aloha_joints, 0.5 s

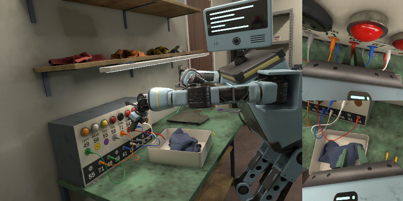R joints 122 25 -91 126 62 -94 100, 461 -57 215, 57 1 -82, 1 -100 -1, 30. L joints 118 15 -100 58 88 -51 16, 732 59 170, 49 -29 -82, -52 -86 0, 11. Torso joints 421. Base. Camera 526 1207 560, 7 -98 -20, -99 -5 -10
[2.068, 0.254, -1.741, 1.021, 1.545, -0.885, 0.277, 0.10, 2.131, 0.439, -1.584, 2.202, 1.081, -1.642, 1.744, 0.27, 0.421, 0.000, 0.000, 0.000]

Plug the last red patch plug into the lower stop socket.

[2.040, 0.173, -1.711, 0.868, 1.578, -0.890, 0.188, 0.00, 2.128, 0.446, -1.585, 2.195, 1.079, -1.633, 1.734, 0.27, 0.421, 0.000, 0.000, 0.000]
